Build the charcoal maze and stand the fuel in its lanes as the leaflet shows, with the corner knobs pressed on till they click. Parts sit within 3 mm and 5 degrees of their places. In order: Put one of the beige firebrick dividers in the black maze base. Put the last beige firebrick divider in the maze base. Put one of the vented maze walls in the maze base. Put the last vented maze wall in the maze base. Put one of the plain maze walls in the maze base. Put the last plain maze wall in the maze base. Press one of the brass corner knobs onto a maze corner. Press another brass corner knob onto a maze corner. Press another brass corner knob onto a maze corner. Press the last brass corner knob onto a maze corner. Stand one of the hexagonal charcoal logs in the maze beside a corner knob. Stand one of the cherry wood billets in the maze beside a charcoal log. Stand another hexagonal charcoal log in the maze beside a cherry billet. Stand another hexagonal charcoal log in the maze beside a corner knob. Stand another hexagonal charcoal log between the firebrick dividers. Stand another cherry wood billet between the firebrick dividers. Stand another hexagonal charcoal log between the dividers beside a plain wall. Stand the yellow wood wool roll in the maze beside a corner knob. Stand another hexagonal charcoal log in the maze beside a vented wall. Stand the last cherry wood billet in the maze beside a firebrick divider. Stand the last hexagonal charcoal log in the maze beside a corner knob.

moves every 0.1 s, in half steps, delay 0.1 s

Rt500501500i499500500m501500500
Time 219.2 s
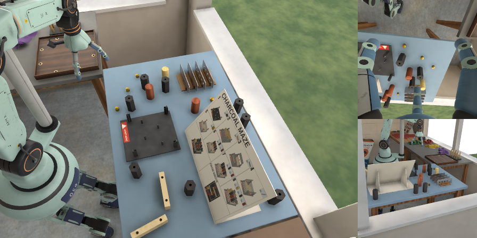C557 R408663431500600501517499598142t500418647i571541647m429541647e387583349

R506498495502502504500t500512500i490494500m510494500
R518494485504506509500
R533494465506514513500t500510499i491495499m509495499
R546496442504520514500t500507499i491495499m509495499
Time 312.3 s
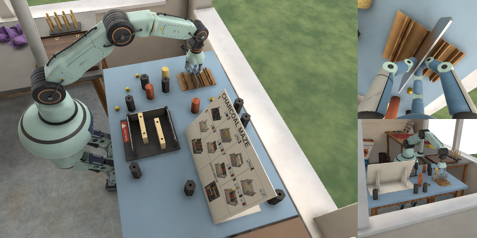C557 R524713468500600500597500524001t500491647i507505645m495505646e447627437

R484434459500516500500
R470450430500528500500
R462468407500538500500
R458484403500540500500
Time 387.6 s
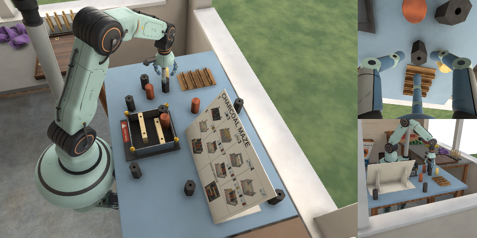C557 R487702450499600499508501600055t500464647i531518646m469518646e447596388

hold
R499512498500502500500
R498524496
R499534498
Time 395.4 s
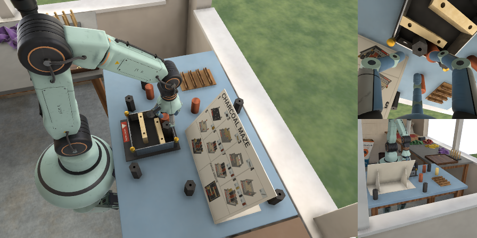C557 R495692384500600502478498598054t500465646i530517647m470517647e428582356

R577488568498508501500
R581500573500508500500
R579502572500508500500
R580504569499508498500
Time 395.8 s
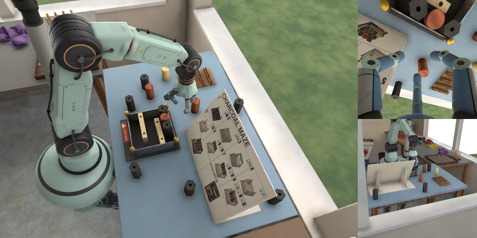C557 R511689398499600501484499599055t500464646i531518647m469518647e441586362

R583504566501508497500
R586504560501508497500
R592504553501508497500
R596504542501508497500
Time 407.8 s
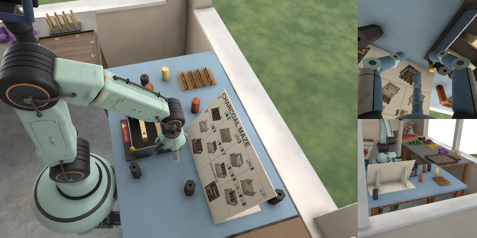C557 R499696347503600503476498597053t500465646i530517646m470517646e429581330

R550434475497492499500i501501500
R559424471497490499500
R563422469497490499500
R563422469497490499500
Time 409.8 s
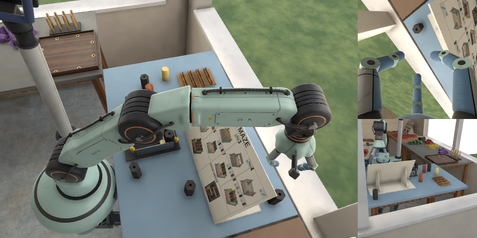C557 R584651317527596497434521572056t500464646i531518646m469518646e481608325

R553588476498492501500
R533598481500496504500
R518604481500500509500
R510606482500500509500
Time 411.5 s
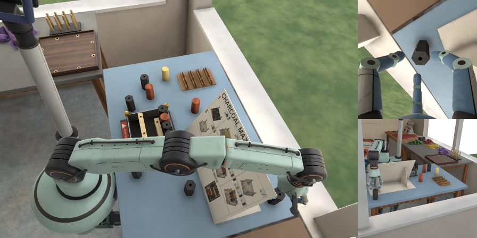C557 R597701307514599498429512569056t500464646i531518646m469518646e502643318

R495532504498498501500
R497536503
R501536502
R500526500
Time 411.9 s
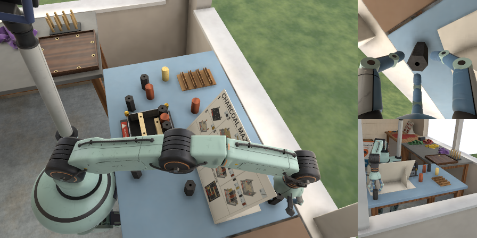C557 R596708308514599497428512569056t500464646i531518646m469518646e502641319

R499514498
R500504500
hold
R500500500t500505500i495497500m505497500
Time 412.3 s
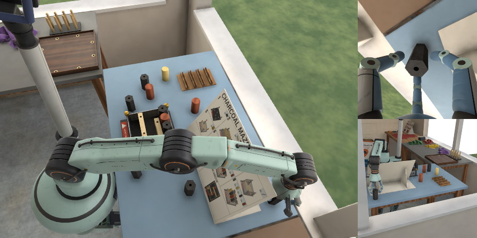C557 R596711308514599497428512569056t500464646i531518646m469518646e502642319

Rt500511500i490494500m510494500
Rt500511500i490494500m510494500
Rt500508500
Rt500503499i495497498m505498498
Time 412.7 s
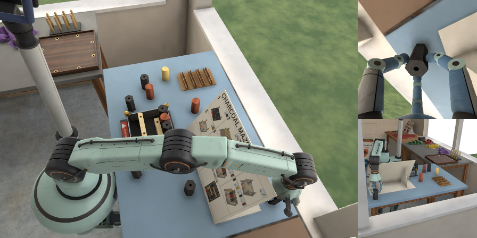C557 R596711308514599497428512569036t500474647i523513647m478513647e502642319

Rt500507497i491495496m509495496
Rt500510496i487492494m513492494
Rt500510496
R500496500i488493495
R500482500
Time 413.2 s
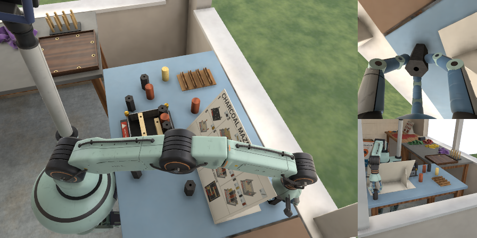C557 R596711308514599497428512569032t500476646i521512646m479512646e502642319

R500466500
R497454503501500497500
R495446509500500496500
R493430514499500494500
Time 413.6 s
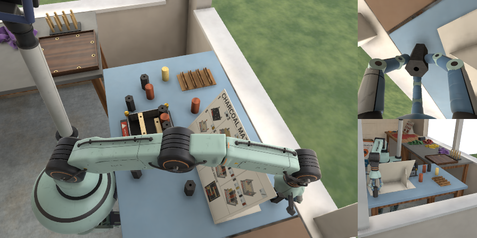C557 R596704308515599497428513569032t500476646i521512646m479512646e501639319

R492418517501500493500
R490412518500500491500
R490412518499500492500
R491412519499500492500
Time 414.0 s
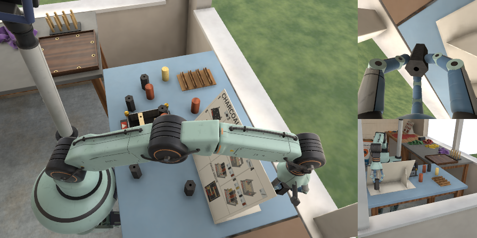C557 R594686312521598497429517569032t500476646i521512646m479512646e496628321

R491410519500500491500
R489412518500500491500
R490412518500500491500
R491412519500500491500
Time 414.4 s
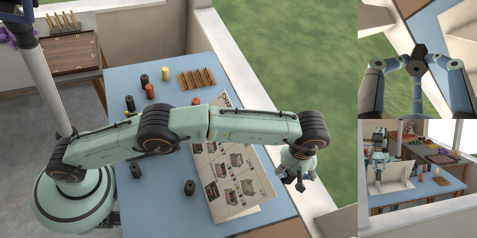C557 R592667316527596497431522569032t500476646i521512646m479512646e490619324

R489412520500500491500
R485414520499500494500
R476418524500500496500
R459428532
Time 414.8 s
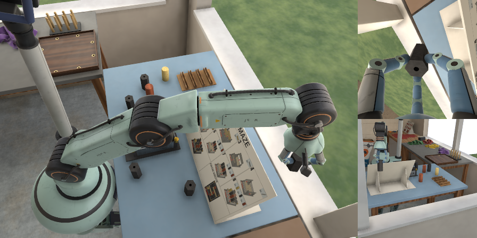C557 R589648320533594497432526569032t500476646i521512646m479512646e486614326

R441438540
R424458545501500506500
R411476547500500511500
R408492548500500515500
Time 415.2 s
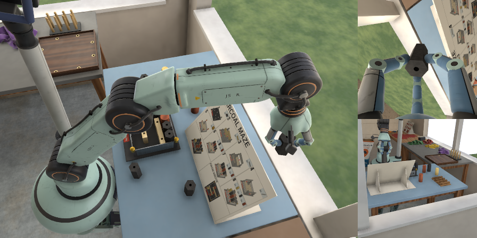C557 R576637329532595497432525569032t500476646i521512646m479512646e474602329

R404502550500502515500
R404508550500502515500
R404512550499500513500
R409516552500500511500
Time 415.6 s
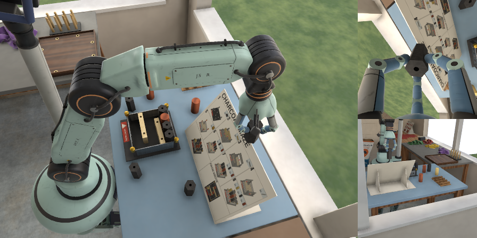C557 R555638340522597497430518569032t500476646i521512646m479512646e458591333

R410518554500500511500
R411522556500500511500
R412528558501500508500
R415532559
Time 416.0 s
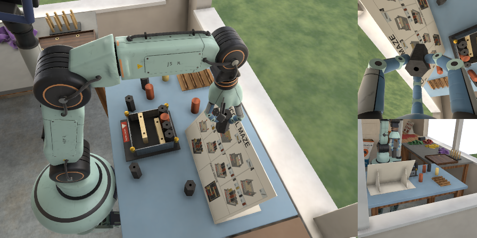C557 R535643351516599497430514570032t500476646i521512646m479512646e443585333

R416534558500502504500
R419536559
R420538561
R418540561
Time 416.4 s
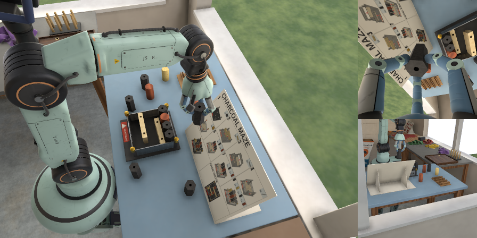C557 R517651364514599496430513570032t500476646i521512646m479512646e431581331

R419540559
R420540561
R422540560503502501500
R420540561
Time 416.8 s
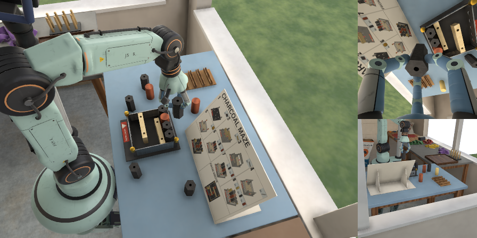C557 R499660377514599496430513570032t500476646i521512646m479512646e425580327

R422540560
R420542561501500502500
R422544560
R424554556
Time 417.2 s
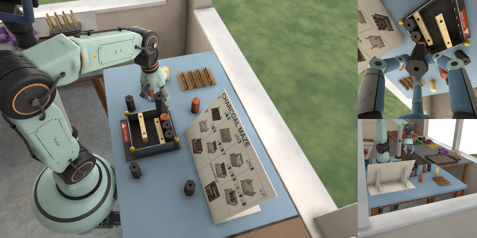C557 R482669390514599496431512571032t500476646i521512646m479512646e425580325

R435564549
R451580538
R469586523
R485572511
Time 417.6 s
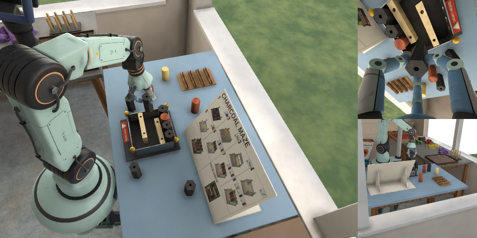C557 R469684399514599496431512571032t500476646i521512646m479512646e429581331

R497550503
R500524500
hold
hold
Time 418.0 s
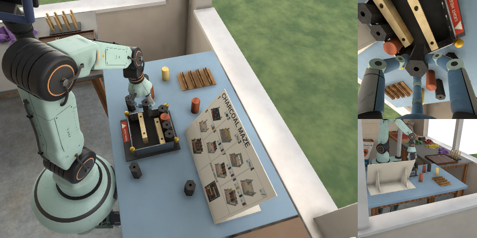C557 R468693400513599497431512571032t500476646i521512646m479512646e432582337

R500500500500502500500
hold
hold
R500502500501500502500
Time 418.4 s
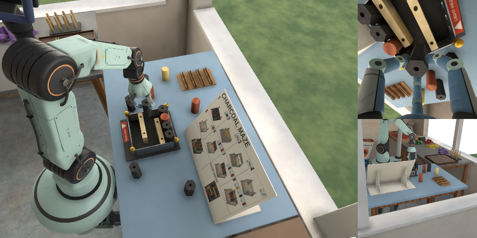C557 R468693400513599497431511572032t500476646i521512646m479512646e432582337

R500506500502500504500
R500514500
R500524500
R500534500
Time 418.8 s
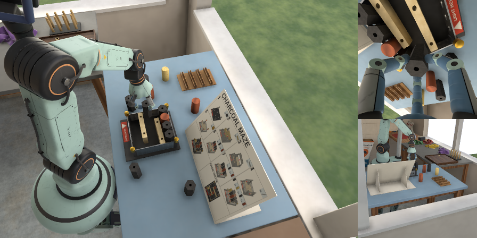C557 R468696400512599498431510572032t500476646i521512646m479512646e432582338

R500540500
R499544498
R500546500
R500536500
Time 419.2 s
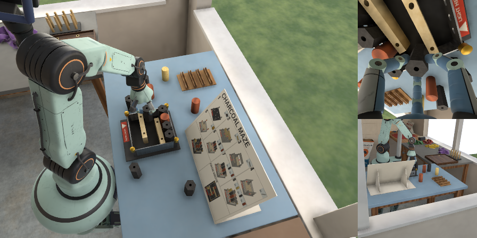C557 R468705400512599497431510572032t500476646i521512646m479512646e435584343

R500522500
R500510500
hold
hold
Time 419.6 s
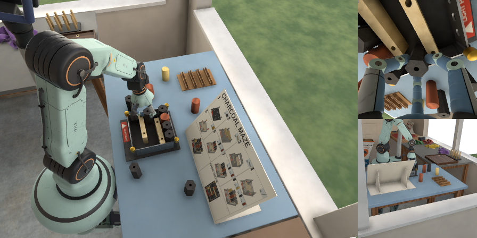C557 R468709400512599498431510572032t500476646i521512646m479512646e437585346

R500500500
R500504500t500507497i491495496m508494496
Rt500502499i497498499m503498499
Rt500499500i501501500m499501500
Rt500497500i503502500m497502500
Rt500496500i504502500m496502500
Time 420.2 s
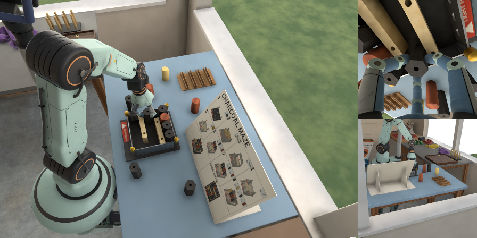C557 R468710400512599498431510572034t500474646i522512646m478512646e438585347

Rm497502500
Rt500498500i502501500
Rt500498500i502501500m498501500
R500498500
R500484500t500499501
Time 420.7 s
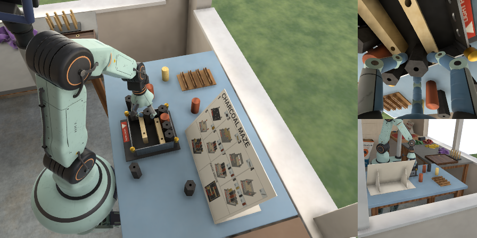C557 R468710400512599498431510572043t500470646i526515646m474515646e438585347

R498466501t500495501i505503501m495503501
R494448505501504502500
R487442510502508504500t500496500
R468458530502520505500
